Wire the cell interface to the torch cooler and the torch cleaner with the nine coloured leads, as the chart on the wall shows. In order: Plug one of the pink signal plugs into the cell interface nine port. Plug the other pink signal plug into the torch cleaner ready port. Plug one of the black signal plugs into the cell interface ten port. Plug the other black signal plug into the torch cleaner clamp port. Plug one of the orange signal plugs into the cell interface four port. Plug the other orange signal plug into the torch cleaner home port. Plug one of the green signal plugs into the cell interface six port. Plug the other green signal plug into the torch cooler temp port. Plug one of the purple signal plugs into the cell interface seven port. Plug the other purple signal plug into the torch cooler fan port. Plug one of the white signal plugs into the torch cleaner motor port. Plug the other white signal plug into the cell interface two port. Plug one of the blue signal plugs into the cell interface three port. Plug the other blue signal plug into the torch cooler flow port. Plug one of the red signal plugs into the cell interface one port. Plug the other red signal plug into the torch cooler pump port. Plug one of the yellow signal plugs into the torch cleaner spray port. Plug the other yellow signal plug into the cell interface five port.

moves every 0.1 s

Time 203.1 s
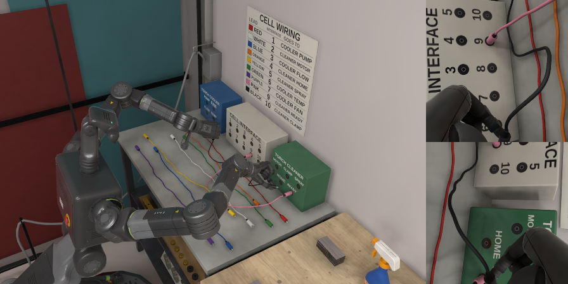C536 R557778561568571482525500597003t515534624i516558626m507545562r490542556l478542551e491737473 L504785648519571568404499527003t517467625i516443626m506455562r490457555l478458550e402733656

R491483493500481500500r499501500 L527501450500520499500
R493487494500482500500t503517494i503483493 L527502451500519500500t500484495
R495491497500481500500t503515495i503484494 L529501452500519500500i503517494
R501498501500481500500 L529502453499519500500t500483494i503518493e524506483
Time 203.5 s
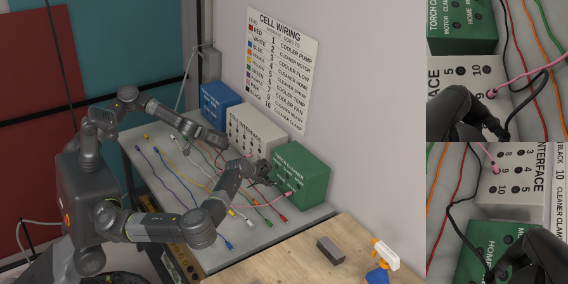C536 R555773559571571499501500600002t515534624i516558626m507545562r490543556l478542551e489738465 L515786629535571561413499550003t517467625i516443626m506455562r490457555l478458550e411734651

R507502505500481501500t502515495 L530502453500520499500t501480493i504521491e526506480
R512503507500482500500t502519493i503482493 L532504456500520499500t502477491i505524489e528508478
R515503508500481500500t502522492i503479492 L536506460500520499500t502473489i505527487
R515502507500481500500t502524490i504476489 L538508472499519500500t503471488i506529486
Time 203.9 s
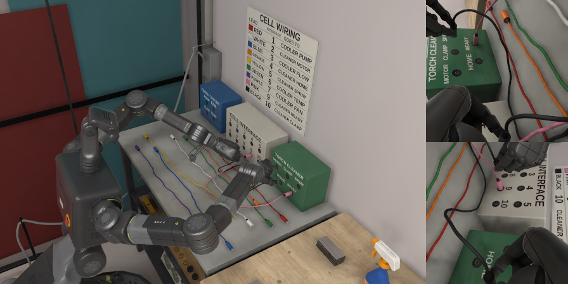C536 R559775562568571516477500597002t516534624i516558626m507545562r489543556l478542551e491744467 L528788611549571550429499571003t517467625i516444626m506455562r490457555l478458550e421737642

R515502507500481500500t503527488i505473487 L537508486499519500500t503468486i507531484
R514501508500483499500t503530487i506470486 L531506499499517499500
R514501509500485499500t503528488i505472487 L522504506500515499500
R510500507500489499500t503525490i505475489r500500499 L513502506500511499500
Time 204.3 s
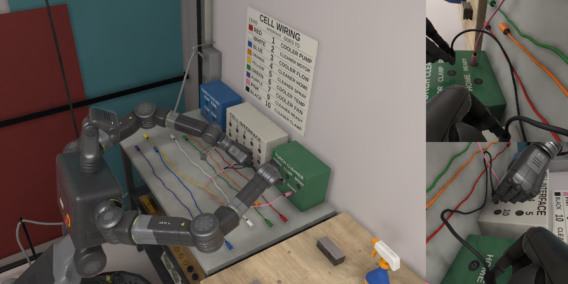C536 R566776565563571531455500589002t515534624i516557626m507545562r489543556l478542551e495751474 L541791607559572537447500585002t517467625i516444626m506455562r490457555l478458550e428748638

Rt502517494i503483494l500501499
Rt501515495i502485495 L500499501
R498498500 Lt501476490i505525488
Ri502484494l501500500 Lt500484494i503517493r500499500l501499500
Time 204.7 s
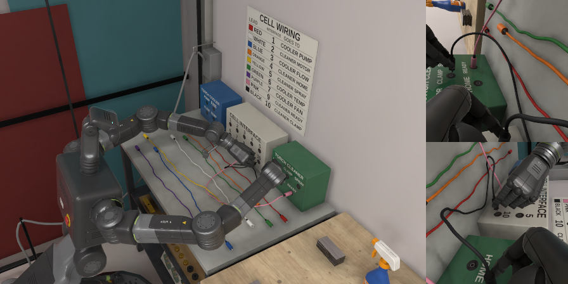C536 R567776565562571535451500587002t515534624i516558626m507545562r490543555l478542550e496752477 L543791607561571534451500587002t517467625i516444626m506455562r490457555l478458550e429751637

Lt500485495i503516494
Lt500484495
R498499501 L498499501
L497499502
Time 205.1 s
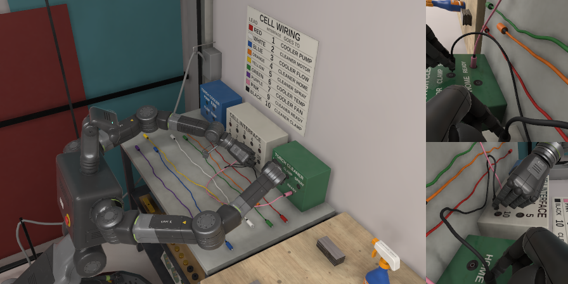C536 R567776566562571534451500587002t515534624i516558626m507545562r490543555l478542550e496752477 L543791608561571534451500587003t515468625i517444626m506455562r490456556l478457550e429751638

hold
R498498501
hold
hold
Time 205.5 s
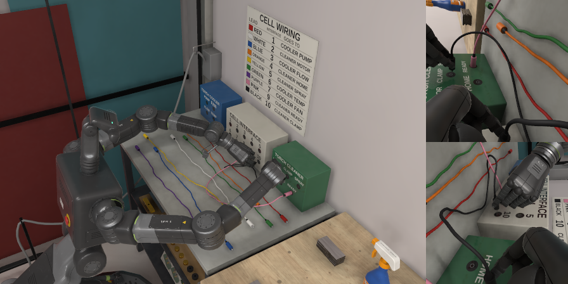C536 R567776566562571534451500587002t515534624i516558626m507545562r490543555l478542550e496752477 L543791608561571534451500587003t515468624i517444626m506455562r490456556l478457550e429751638

R500497502501501499500e501496504 L501499499502498498500
R502495503 L503498499503497496500
R504495504501501499500 L504498500502498496500
R505498503 L504498503
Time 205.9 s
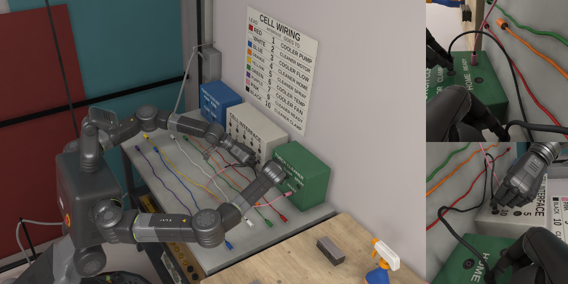C536 R568775567563570535452500588002t515534624i516558626m507545562r490543555l478542550e496751478 L544791608563568537449500586003t514468624i517444626m506455562r490456556l478457550e430750637

R505500503 L503500505
R504499503 L503499505
R505498501t501518493i503482493 L502499505t503482494i502518493l500501500
R505499501t502521492i504479491 L503500505t504479493i503521492
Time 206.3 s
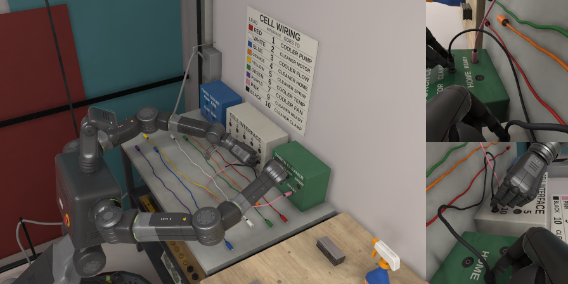C536 R569775568562570535452500588002t515534624i516558626m507545562r490543555l478542550e496751481 L545791609563568537449500586003t515468624i517444626m506455562r490456556l478457550e430752636

R505499501t502524490i505476489 Lt503476491i504523490
Rt502526489i505473488 Lt503473490i505526488
Rt503529487i505470486 Lt503470488i506529486
Rt503530486i506469485 Lt504468486i506531484
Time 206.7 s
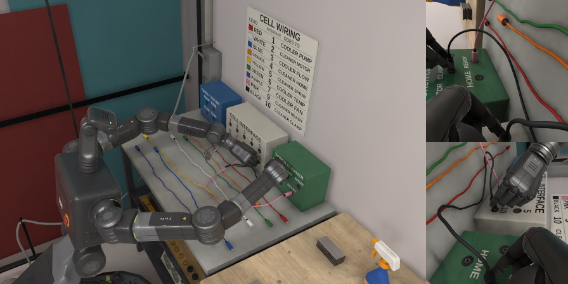C536 R570775568562570535452500587002t516535624i516558626m507545562r490543555l478542550e497751482 L546791609563568537449500586003t516468625i517444626m506455562r490456556l478458550e431752636

hold
R503500501i506469484 L501499505
R504500501 L502499506
R506500501 L503499508
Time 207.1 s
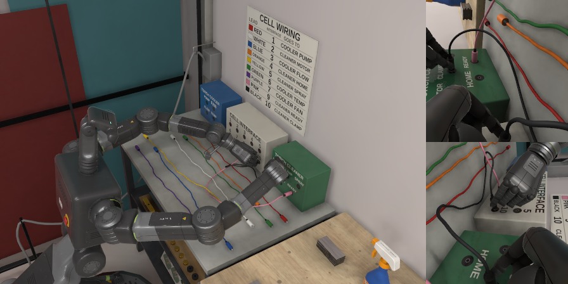C536 R570775568562570535452500587001t516535624i516558626m507545562r490543555l478542550e497751482 L546791609563568537449500586002t516467624i516444626m506455562r490456556l478458550e431753636

R508500502 L505499510
R510501503 L507500511
R511501504 L508500512
R511501503500501499500 L508502513
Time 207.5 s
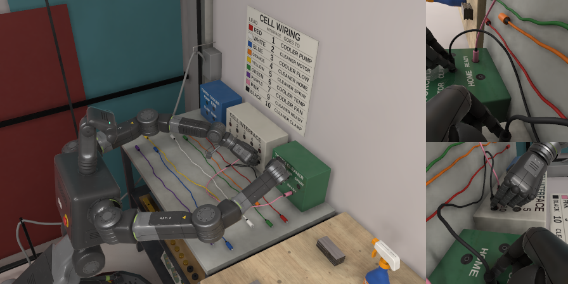C536 R571775568562570535451500587001t516536624i516558626m507545562r490543555l478542550e497752485 L547790610563568536450500586002t518467624i516444626m506455562r490456556l478458550e432754634

R509500501 L505501512t501469486i507532483
Rt502528487i506467483 L505501511
R507500503 L506501510
R505500502 L504501507
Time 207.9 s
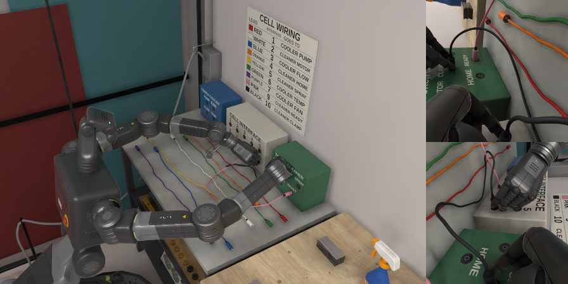C536 R571775568562570535451500587001t517536624i516558626m507545562r490543555l478542550e497752485 L547791610563569536450500587002t518467624i516445626m506455562r490456556l478458550e432755634

R501500500 L500500504
R498500499 L497500501e495490504
R495499499 L496500499
R495499498 L496500499
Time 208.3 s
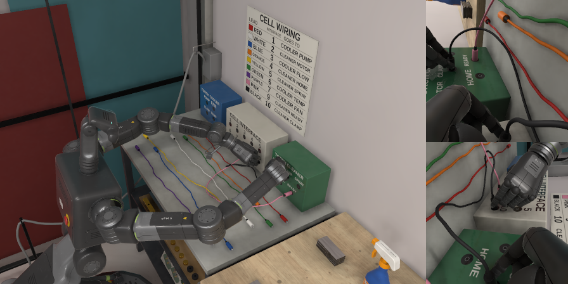C536 R571776568563570535452500588001t515535624i516558626m507545562r490543555l478542550e497752482 L547791610563568537449500586003t517467624i516445626m506455562r490456556l478458550e431752635

L496499499
R496498499t504523491i505475489
Rt504524490i505474488
Rt505527488i506471486
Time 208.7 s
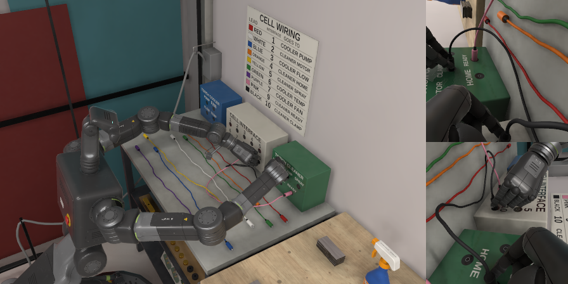C536 R570776568563570535452500588002t514535624i516558626m507545562r490543555l478542550e497752481 L547791610563568537449500586003t516467624i516445626m506455562r490456556l478458550e431751635

R497498500t504522492i505477490 L497499500t503475491i505524489
R500498501t501508498i501492498 L500499501t501491498i501509497
R502498502t500499500i500501500 L502499503t500501500i500499500
R502498502t500499500i500501500 Lt500501500
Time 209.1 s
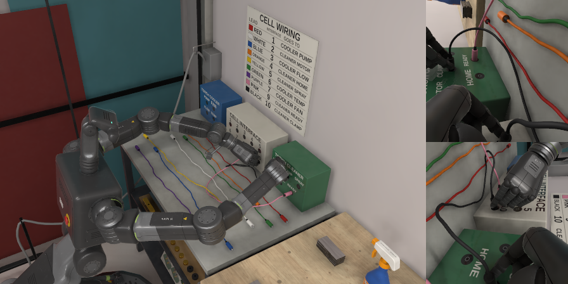C536 R571775568563570535452500588004t515533624i516560626m507545562r490543555l478542550e497752482 L547791610563568537449500586005t516469625i516443626m506455562r490456556l478458550e431752635

Rt500498500i500501500 L501499502t500501500i500498500
R499499500t500498500i500502500 L499499500t500502500i500498500
R496499499t500494500i499506499m500500502r500499502l500499501 L497499499t499505499i499493499m500500502r500501501l500501501
R493497497t500494500i499507499r501497503l501497503 L493497497t499510499i499487499r500501502l501503503
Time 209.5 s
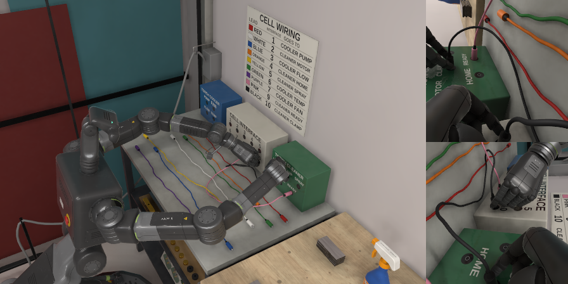C536 R571776568563570534452500588010t515529624i515563626m507545563r490542556l478542551e497752482 L547791610563568537449500586011t516473625i516439626m506455563r490457556l478459551e431752635

R490494496500501500500t500497500i499504499m500500505r500499505l500498504 L490494496500499500500t499508499m500501505r500502506l500501504
R487492494500506500500i500501500m500499508r500499504l501498506 L484490495500493500500t500503500i500493500m500502508r500501504l501501503
R484491493500512500500t500501500r500500507e493486478 L477487496500487500500t500499500m500501505r500502506l501500506
R481491493500516500500m500501504r500499505l501500504e491480477 L467484500500484500500r500501505
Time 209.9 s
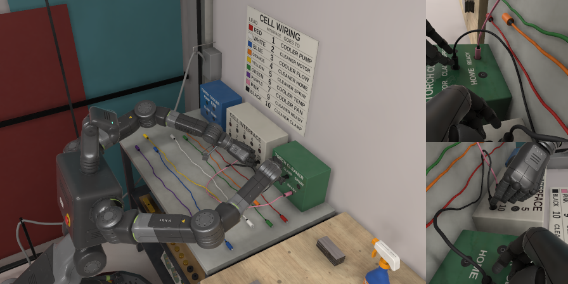C536 R567773566566570528461500592012t515528624i515566626m507544571r490541563l479539557e495749476 L541788608559568544440500580020t515478624i515429625m506456570r490459562l479461557e428744636

R480491494500518500500m500500502r500500504l500500502 L459484508499483500500m500500502
R481492495500517500500m500500502r500500502l500500502 L456486521499482500500m500500502l500500502
R481493495500517500500 L456490531499481500500m500500502r500500501e472479519
R482494495500517500500m499500502 L458493538499481500500m500500502e472485520
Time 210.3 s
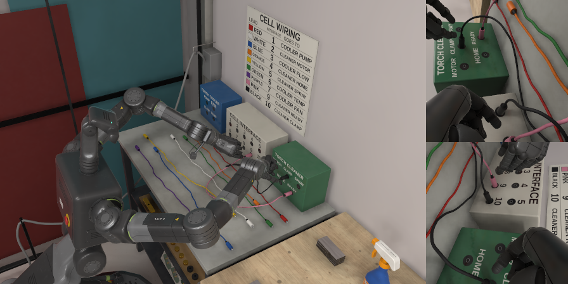C536 R560771563571570512482500598012t515528624i515566626m507544573r490540566l479539559e491741469 L525783618547568556423501564019t515477624i515429625m506456572r490460566l479461560e418731642

R481494495500518500500 L460494540499482500500m500500502e471488520
R480495495500518501500 L462496542499483501500m500500502e473493519
R480494496500517501500 L463496544499482501500e473494518
R480495497500517501500 L464497545499482501500e474495516
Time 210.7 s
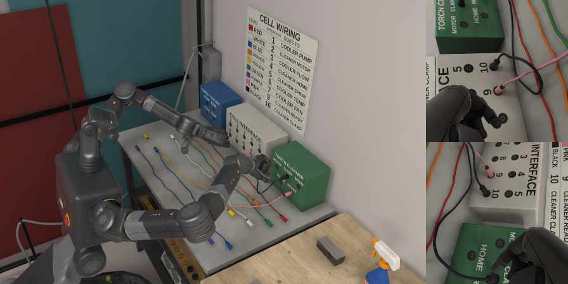C536 R554769561571570498502500600012t515528624i515566626m506544574r490540566l479539559e487733467 L512782632535569563412501548019t515477624i515429625m506457574r490460566l479461560e407728650

R480496499500517500500 L465497545500482500500
R480500500500518500500 L465498546500482501500
R482504501500518500500 L465498547500482501500
R484509502500518500500 L466498547500482500500e476498511
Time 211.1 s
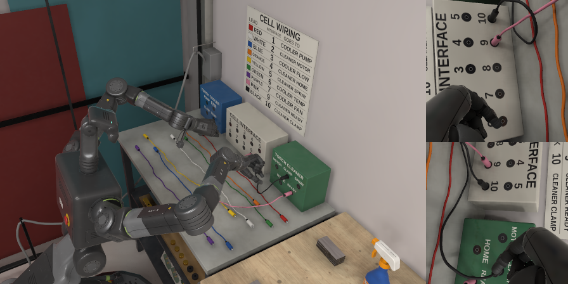C536 R546770560569570480528500596012t515528624i515566626m506544574r490540566l479539559e486728470 L497781652517569570403501523019t515477624i515429625m506457574r490460566l479461560e397727656

R487513503500517500500 L466499546500482500500
R490515503500517500500e503494524 L466499545500483500500
R492517503500517500500e503494528 L465498546499482501500
R494517503500517500500 L465498546499482501500e479513514
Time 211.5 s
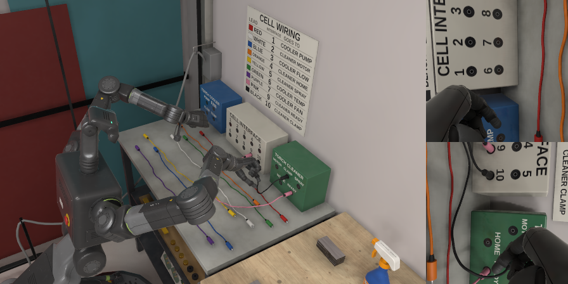C536 R543776561562570466548500588012t515528624i515566626m506544574r490540566l479539559e487726479 L484781670501570571400501501019t515477624i515429625m506457574r490460566l479461560e388728661

R495518503500518500500 L465499547500482501500
R497518502500518500500 L465501546500483500500
R497518501500517500500 L465502545500483500500
R499519499500517500500 L465507542500482500500
